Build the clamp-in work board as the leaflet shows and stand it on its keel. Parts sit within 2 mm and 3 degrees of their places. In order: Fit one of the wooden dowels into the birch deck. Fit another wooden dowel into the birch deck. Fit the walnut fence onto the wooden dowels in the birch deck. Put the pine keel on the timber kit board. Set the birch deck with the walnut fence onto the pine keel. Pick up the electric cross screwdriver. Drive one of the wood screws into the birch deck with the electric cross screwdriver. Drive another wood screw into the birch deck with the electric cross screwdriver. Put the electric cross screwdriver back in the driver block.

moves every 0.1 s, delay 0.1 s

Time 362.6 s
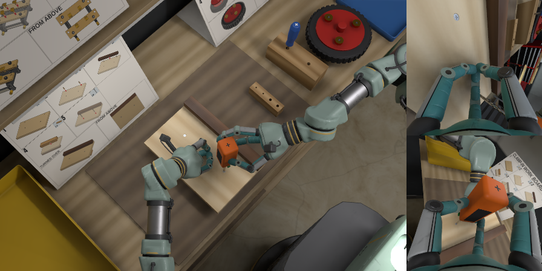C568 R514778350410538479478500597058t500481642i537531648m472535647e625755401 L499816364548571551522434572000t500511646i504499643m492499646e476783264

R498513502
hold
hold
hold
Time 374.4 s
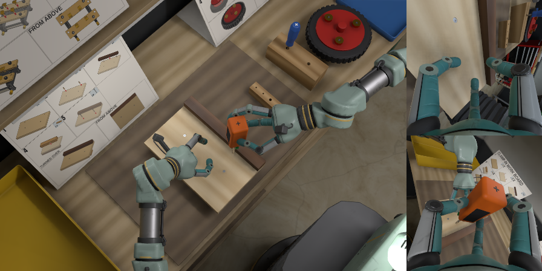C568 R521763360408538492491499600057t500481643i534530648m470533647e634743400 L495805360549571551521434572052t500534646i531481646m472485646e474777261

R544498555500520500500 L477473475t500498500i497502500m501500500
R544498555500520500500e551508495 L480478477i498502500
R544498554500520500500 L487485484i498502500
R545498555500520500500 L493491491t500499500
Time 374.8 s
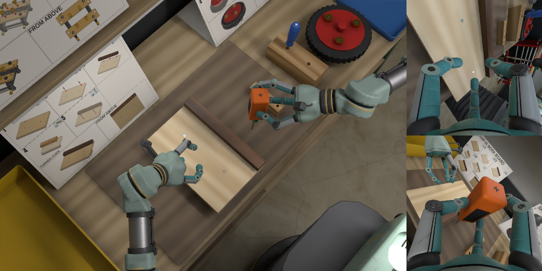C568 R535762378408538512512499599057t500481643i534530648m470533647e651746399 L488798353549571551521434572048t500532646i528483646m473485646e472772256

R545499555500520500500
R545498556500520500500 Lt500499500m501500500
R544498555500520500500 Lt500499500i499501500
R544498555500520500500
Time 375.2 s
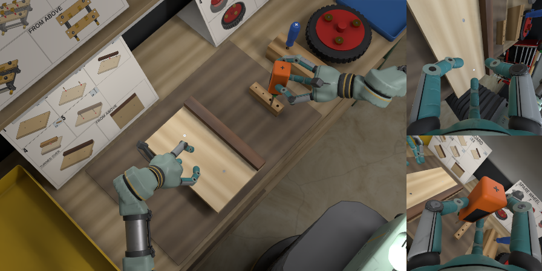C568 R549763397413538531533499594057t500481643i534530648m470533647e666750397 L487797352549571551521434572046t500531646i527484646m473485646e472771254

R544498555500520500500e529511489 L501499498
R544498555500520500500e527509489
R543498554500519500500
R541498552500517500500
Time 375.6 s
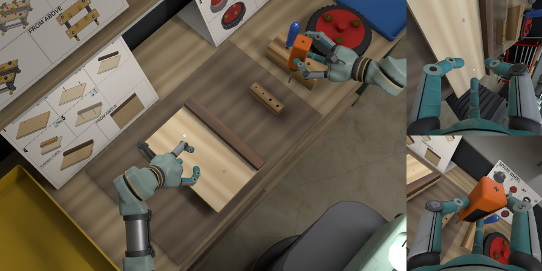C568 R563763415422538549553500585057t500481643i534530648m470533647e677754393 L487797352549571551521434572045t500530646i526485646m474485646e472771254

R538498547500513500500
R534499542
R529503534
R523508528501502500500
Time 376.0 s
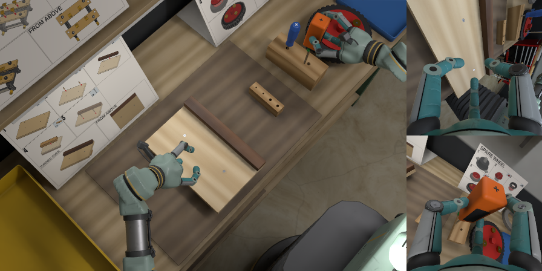C568 R574763431429539559563500577057t500481643i534530648m470533647e684757390 L487797352549571551521434572044t500530646i526485646m474485646e472771254

R516515518
R509519509
R504515503
hold
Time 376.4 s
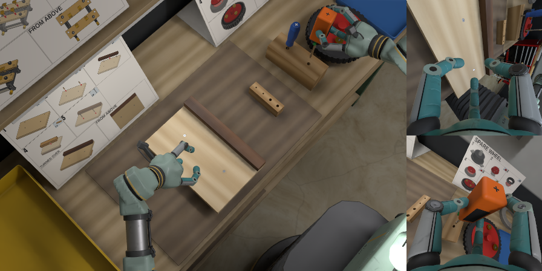C568 R579768437429538560564500577057t500481643i534530648m470533647e688761387 L487797352549571551521434572044t500530646i526485646m474485646e472771254

hold
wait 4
R500497497
L500498498
R499496497
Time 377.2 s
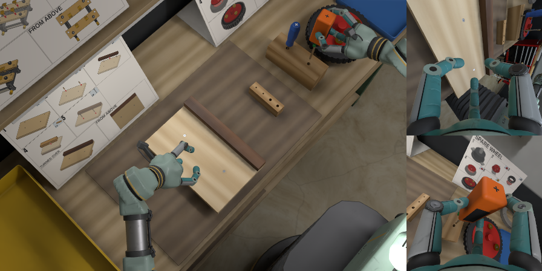C568 R580770437430538560564500576057t500481643i534530648m470533647e689762387 L487797352549571551521434572044t500530646i526485646m474485646e472771254

hold
hold
hold
R502504498
R502510498
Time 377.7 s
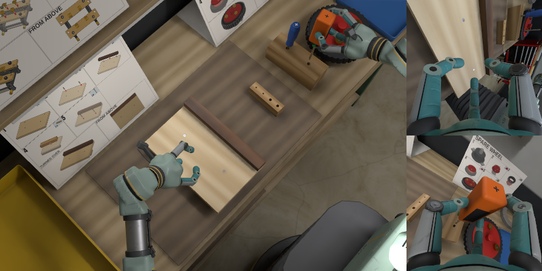C568 R579769437429538560564499576057t500481643i534530648m470533647e688762387 L487797351549571551521434572044t500530646i526485646m474485646e472771254

R503515498
R502515497
R502514497
R501514498
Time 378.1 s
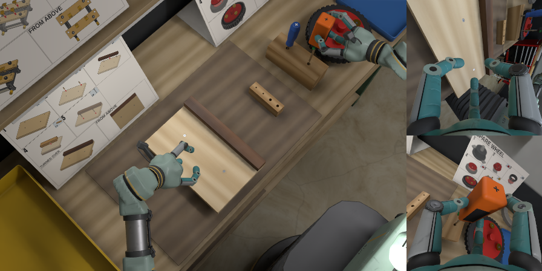C568 R580774437429538560564500576057t500481643i534530648m470533647e690763386 L487796351549571551521434572044t500530646i526485646m474485646e472771254

R501517498 L500499498
R500521498
R500524498
R500525498
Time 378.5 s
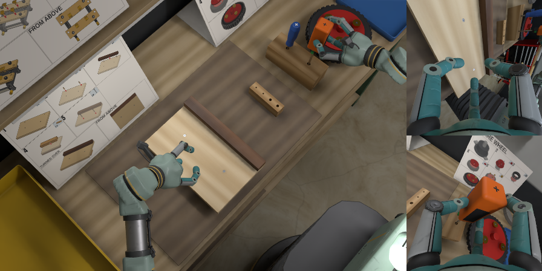C568 R580781437430538560564499576057t500481643i534530648m470533647e690765386 L487797351549571551521434572044t500530646i526485646m474485646e472771254

R500524498
R500521498
R500518498
R500513498
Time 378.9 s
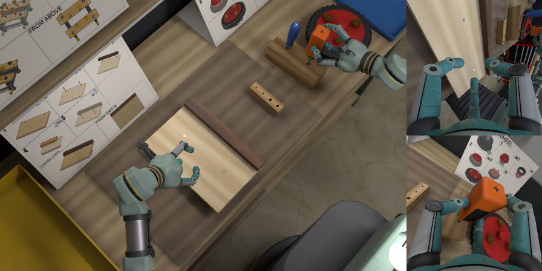C568 R580788437430538560565500576057t500481643i534530648m470533647e691766386 L487797351549571551521434572044t500530646i526485646m474485646e472771254

hold
R500502498
hold
hold
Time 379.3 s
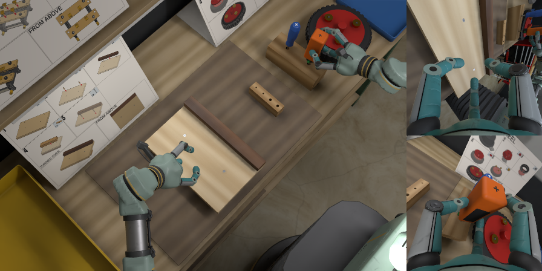C568 R580792437430538560564499576057t500481643i534530648m470533647e691766386 L487797351549571551521434572044t500530646i526485646m474485646e472771254

hold
Rt500495499i519511500m481511500
Rt500475499i527515497m472516497
Rt500476498i529516495m470516496
Rt500478501i525511494m474510494
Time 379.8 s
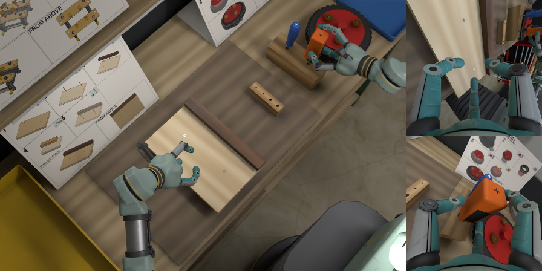C568 R580791437429538560564499577095t500467642i552541648m451544647e691766386 L487797351549571551521434572044t500530646i526485646m474485646e472771254

R501500499t500497503i508498499m490496499
Rt500504504i499492502m499490502
Rt500506503i494490503m504489503
Rm503492502
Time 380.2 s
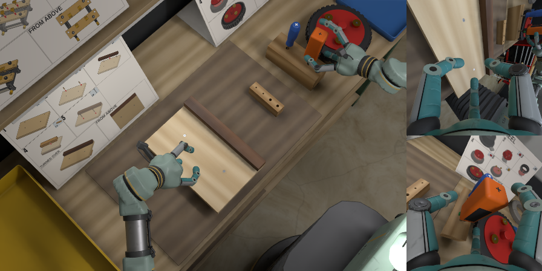C568 R580792437429538560564499577113t500459645i564541646m436542646e691766386 L487797351549571551521434572044t500530646i526485646m474485646e472771254

hold
Ri499498500
hold
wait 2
R508497492
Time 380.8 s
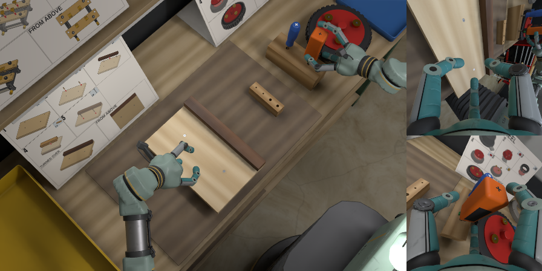C568 R580792437429538560564499576105t500460646i561535647m438536647e691766386 L487797351549571551521434572044t500530646i526485646m474485646e472771254

R516496485
R525495478
R530495475
R532495473e528510473
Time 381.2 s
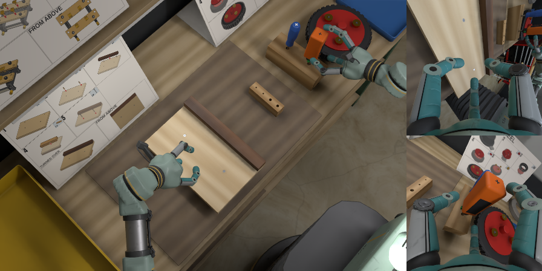C568 R585791433429538560564499576105t500460646i561535647m438536647e695767383 L487797351549571551521434572044t500530646i526485646m474485646e472771254

R532495473e528514471
R532495472e529513470
R532495472e527514468
R530496474
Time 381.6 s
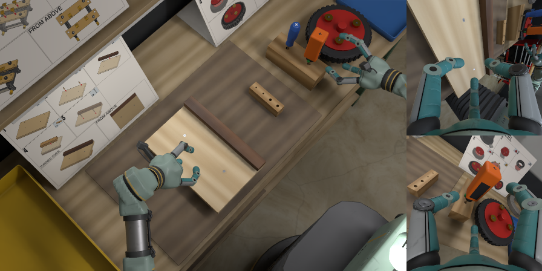C568 R595790425430538560565499576105t500460646i561535647m438536647e704771374 L487796351549571551521434572044t500530646i526485646m474485646e472771254

R526496478
R517497485
R509498491
hold
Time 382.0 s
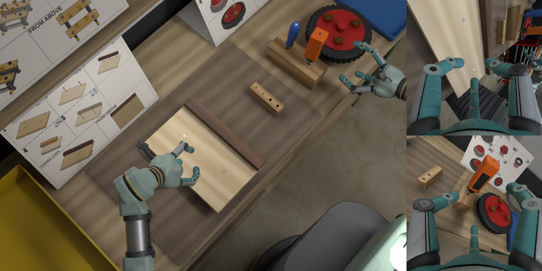C568 R603789419430538560565499576105t500460646i561535647m438536647e712774364 L487796351549571551521434572044t500530646i526485646m474485646e472771254

hold
hold
hold
hold
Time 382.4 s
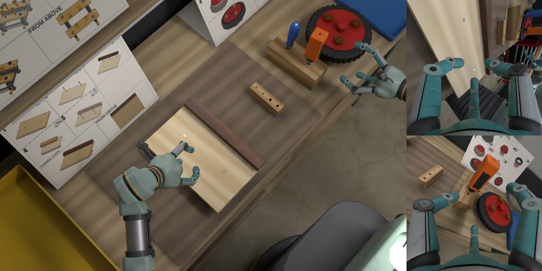C568 R603789418429538560564499576105t500460646i561535647m438536647e712774363 L487797351549571551521434572044t500530646i526485646m474485646e472771254

hold
hold
hold
hold
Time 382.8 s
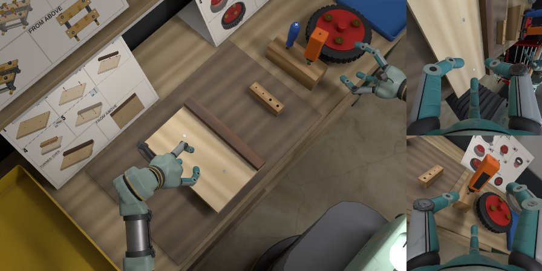C568 R603789418429538560564499576105t500460646i561535647m438536647e712774363 L487797351549571551521434572044t500530646i526485646m474485646e472771254

hold
hold
hold
hold
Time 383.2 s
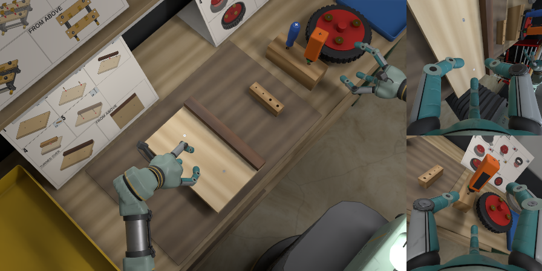C568 R603789418429538560564499576105t500460646i561535647m438536647e712774363 L487797351549571551521434572044t500530646i526485646m474485646e472771254

done
